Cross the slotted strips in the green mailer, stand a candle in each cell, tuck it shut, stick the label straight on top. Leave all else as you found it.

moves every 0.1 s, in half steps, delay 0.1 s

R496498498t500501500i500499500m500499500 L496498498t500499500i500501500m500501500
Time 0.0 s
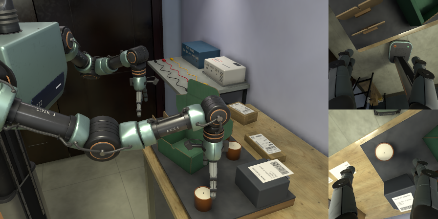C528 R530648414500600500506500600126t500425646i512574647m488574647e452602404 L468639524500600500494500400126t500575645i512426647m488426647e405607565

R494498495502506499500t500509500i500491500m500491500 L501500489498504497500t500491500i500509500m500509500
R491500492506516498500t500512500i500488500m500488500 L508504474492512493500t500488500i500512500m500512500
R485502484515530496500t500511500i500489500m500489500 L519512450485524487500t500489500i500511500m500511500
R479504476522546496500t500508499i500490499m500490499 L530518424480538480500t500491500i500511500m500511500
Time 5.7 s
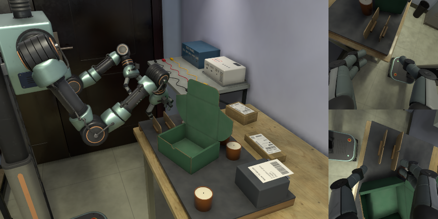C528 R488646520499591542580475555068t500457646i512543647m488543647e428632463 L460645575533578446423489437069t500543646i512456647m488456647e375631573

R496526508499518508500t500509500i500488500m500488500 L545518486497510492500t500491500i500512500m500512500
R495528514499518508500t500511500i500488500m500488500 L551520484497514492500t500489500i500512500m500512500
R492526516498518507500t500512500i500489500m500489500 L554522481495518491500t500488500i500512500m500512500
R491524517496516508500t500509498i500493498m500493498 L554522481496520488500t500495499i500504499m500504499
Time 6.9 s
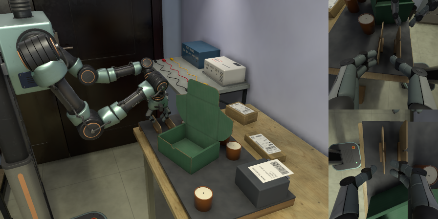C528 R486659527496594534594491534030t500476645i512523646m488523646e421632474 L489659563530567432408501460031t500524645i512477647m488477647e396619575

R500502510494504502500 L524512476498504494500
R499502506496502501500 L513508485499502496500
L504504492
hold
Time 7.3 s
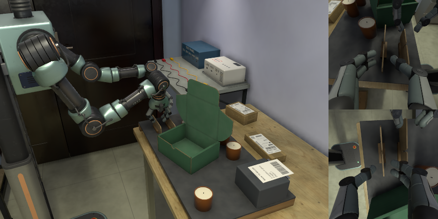C528 R487660529495595531595494532032t500475645i512524646m488524646e421631478 L494663559530565430407503463032t500525645i512476647m488476647e400615575

hold
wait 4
R498498501
hold
hold
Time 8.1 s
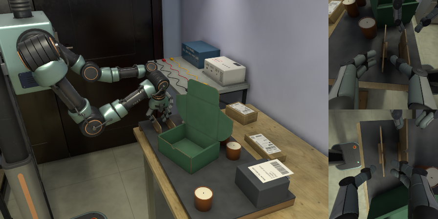C528 R486660529495595531595494532032t500475645i512524646m488524646e421631478 L494662559531565431407504463032t500525645i512476647m488476647e400615575

hold
R497502500t500505500i500492500m500492500 L499502498t500495500i500505500m500505500
R497508500i500491500m500491500 L498506497
R497516502i500496500m500496500 L499514496499498498500i500505500m500505500
R498520504t500505500i500495500m500495500 L498520494t500495500i500505500m500505500
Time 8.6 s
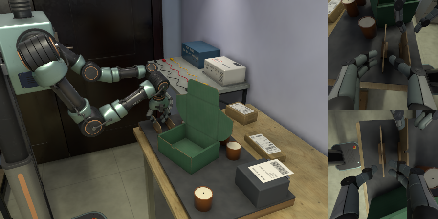C528 R486662529495595531595494532022t500479645i512518646m488518646e421631478 L494664559531565431407504463024t500521645i512480647m488480647e401615575

R497522502t500505500 L498524494t500495500i500505500m500505500
R497524502t500502500i500498500m500498500 L499522493t500498499i500502499m500502499
R497522502t500510496i500492497m500492497 L501518494t500490496i500508497m500508497
R498518501t500503499i500497499m500497499 L501514494t500497499i500503499m500503499
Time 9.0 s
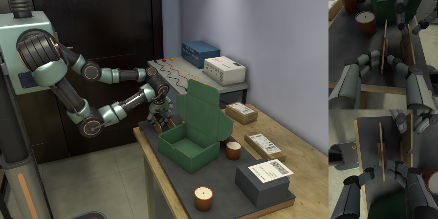C528 R486667530495595531595494532015t500483645i512515646m488515646e420632478 L494669558531565430408504462015t500517645i512484646m488484646e401614575

R498512501t500510497i500493498m500493498 L499508498t500490497i500508498m500508498
R497508500t500499501i500501501m500501501 L498504497t500486494i500511496m500511496
Rt500496502i500503502m500503502 Lt500501501i500500501m500500501
Lt500508504i500494503m500494503
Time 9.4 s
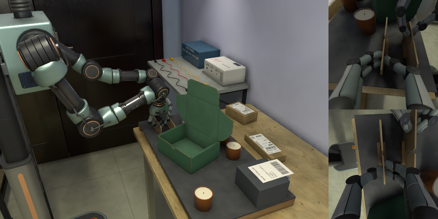C528 R486669531495595531595494532004t500490643i512510645m488510645e419632478 L495671557532564430408504462000t500507642i512491644m488491644e402613575

Ri500503501m500503501 Lt500510504i500493503m500493503
Rt500503501i500495500m500495500 L497498500t500496499i500503499m500503499
Ri500495500m500495500 Lt500483492i500514494m500514494
Rt500505500i500495500m500495500 Lt500497500i500504500m500504500
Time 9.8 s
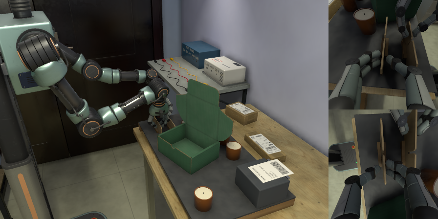C528 R486669530495595531595494532006t500487646i512511647m488511647e419632478 L495671557532565430408504462001t500509643i512490645m488491645e402613575

Rt500506500i500495500m500495500 Lt500505502i500499501m500499501
Rt500506500i500495500m500495500 Lt500496499i500503499m500503499
Rt500501500i500499500m500499500 Lt500484492i500512494m500512494
Rt500509495i500493496m500493496 Lt500477488i500517492m500517492
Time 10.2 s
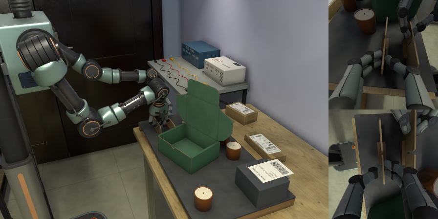C528 R486669530495595531595494532000t500491647i512508648m488508648e419632478 L495671557532565430408504462000t500508644i512492645m488492645e402613575

Rt500518489i500486492m500486492
Rt500524485i500481490m500481490
Li500516492
Lm500516492
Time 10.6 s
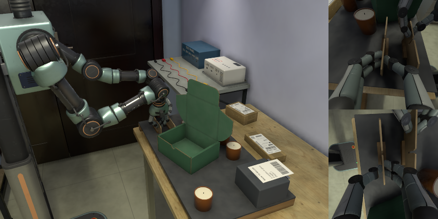C528 R486669530495595531595494532000t500492645i512507646m488507646e419632478 L495671557532565430408504462000t500507643i512492645m488492645e402613575

Rt500522487
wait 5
L494496499
hold
hold
hold
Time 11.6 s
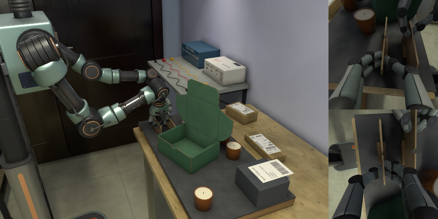C528 R486669530495595531595494532000t500493645i512507646m488507646e419632478 L494671557532565430408504462000t500507643i512492645m488493645e402614575

R497492500 L497490500
R499484498 L497482500
R500470497503500500500 L496470501498498501500
R502460493504500499500 L489458506496496505500
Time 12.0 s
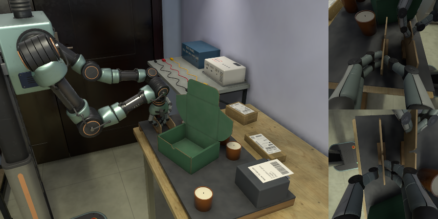C528 R486668530495595531595494532000t500493645i512507646m488507646e420632478 L494669557532565431408504462000t500507643i512492645m488493645e401614575

R509444485509498498500 L481438517488490514500
R514430476515496496500 L470422530480482523500
R523416464522494496500 L462408542473474531500
R527412459525494496500 L459402549468472537500
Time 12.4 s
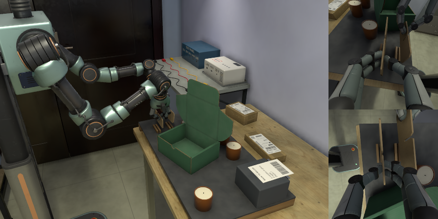C528 R489656527496592539594490533000t500493645i512507646m488507646e424632474 L490656562531561427412489453000t500507643i512492645m488492645e398617575

R530406454528494496500 L464394551465470540500
R527404454528496496500 L472394549462470539500
R526402452529498498500 L480396546462472539500
R528396451530502500500 L490394546459472539500
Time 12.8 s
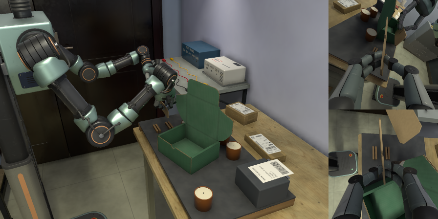C528 R495637518497584555592481533000t500493645i512507646m488507646e435628455 L484635572532551420431455443000t500507643i512492645m488492645e394618583

R526394449530506500500 L505396542459474539500
R526394449531508501500 L515398539458474537500
R526392449531512501500 L526396533458476537500
R529394452532518503500 L532398528455478537500
